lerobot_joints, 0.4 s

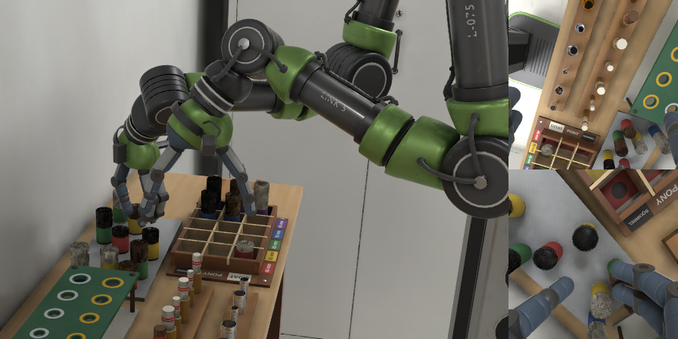R joints -33 8 86 -37 -79 -110, 504 -30 110, 0 -1 -100, -82 57 0, 34, tips 0 -27 146, 12 25 146, -12 25 146. L joints -20 -22 134 -22 -79 -147, 361 162 222, 0 0 -100, 96 26 0, 126, tips 0 75 145, 12 -74 147, -12 -74 147. Torso joints 820. Base. Camera 160 1187 675, 11 -93 -36, -99 -14 5
{"right_j1.pos": -32.5, "right_j2.pos": 7.8, "right_j3.pos": 86.4, "right_j4.pos": -37.4, "right_j5.pos": -79.3, "right_j6.pos": -110.4, "right_grip.pos": 27, "right_thumb_x.pos": 0.0, "right_thumb_y.pos": -26.7, "right_thumb_z.pos": 145.8, "right_index_x.pos": 11.5, "right_index_y.pos": 24.6, "right_index_z.pos": 146.4, "right_middle_x.pos": -11.5, "right_middle_y.pos": 24.9, "right_middle_z.pos": 146.4, "left_j1.pos": -20.3, "left_j2.pos": -22.0, "left_j3.pos": 134.4, "left_j4.pos": -22.4, "left_j5.pos": -79.2, "left_j6.pos": -146.9, "left_grip.pos": 100, "left_thumb_x.pos": 0.0, "left_thumb_y.pos": 75.2, "left_thumb_z.pos": 145.4, "left_index_x.pos": 11.5, "left_index_y.pos": -74.1, "left_index_z.pos": 146.5, "left_middle_x.pos": -11.5, "left_middle_y.pos": -74.1, "left_middle_z.pos": 146.5, "t1.pos": 820.5, "forward.pos": 0.0, "left.pos": 0.0, "turn_left.pos": 0.0}

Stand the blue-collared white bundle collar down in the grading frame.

{"right_j1.pos": -36.0, "right_j2.pos": 23.8, "right_j3.pos": 63.8, "right_j4.pos": -37.9, "right_j5.pos": -73.5, "right_j6.pos": -106.5, "right_grip.pos": 27, "right_thumb_x.pos": 0.0, "right_thumb_y.pos": -26.6, "right_thumb_z.pos": 145.8, "right_index_x.pos": 11.5, "right_index_y.pos": 24.3, "right_index_z.pos": 146.3, "right_middle_x.pos": -11.5, "right_middle_y.pos": 24.4, "right_middle_z.pos": 146.6, "left_j1.pos": -20.4, "left_j2.pos": -22.0, "left_j3.pos": 134.5, "left_j4.pos": -22.3, "left_j5.pos": -79.2, "left_j6.pos": -146.8, "left_grip.pos": 100, "left_thumb_x.pos": 0.0, "left_thumb_y.pos": 75.2, "left_thumb_z.pos": 145.4, "left_index_x.pos": 11.5, "left_index_y.pos": -74.1, "left_index_z.pos": 146.5, "left_middle_x.pos": -11.5, "left_middle_y.pos": -74.1, "left_middle_z.pos": 146.5, "t1.pos": 820.5, "forward.pos": 0.0, "left.pos": 0.0, "turn_left.pos": 0.0}
